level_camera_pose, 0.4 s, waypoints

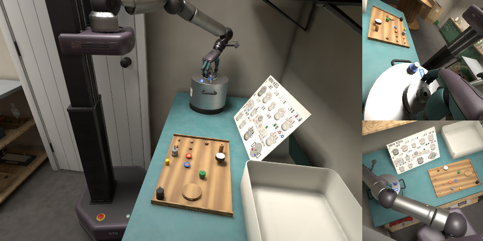R 187 400 1213, -1 100 0, -76 -1 -65, 71, tips 15 4 124, 24 90 125, 6 91 125, -10 40 62, -21 40 55. Base. Camera 1394, 2 51 86, 100 -4 0
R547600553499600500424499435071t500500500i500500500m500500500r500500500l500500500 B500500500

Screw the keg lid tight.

R547600553500600500400500495056t501517499i499492500m500494499r500500496l500500498
